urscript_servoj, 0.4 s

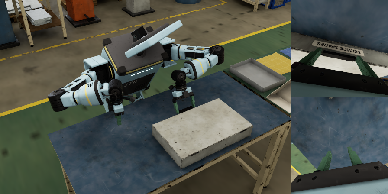R joints 131 66 -78 126 105 -104 -13, 402 -294 176, 0 0 -100, 97 -25 0, 51. L joints 132 42 -101 136 68 -84 -85, 440 146 85, 42 0 -91, 3 100 1, 110. Torso joints 340. Base. Camera 1538 -817 1272, -68 42 -61, 53 85 -1
servoj([2.2783, 1.1446, -1.3670, 2.1905, 1.8265, -1.8089, -0.2320]) # right
rq_move(137) # right
servoj([2.3068, 0.7284, -1.7548, 2.3717, 1.1874, -1.4653, -1.4896]) # left
rq_move(0) # left
set_torso([0.340])
set_base([0.000, 0.000, 0.0000])

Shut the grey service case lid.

servoj([2.3543, 0.7377, -1.6952, 2.3480, 1.3289, -1.4864, -1.5423]) # left
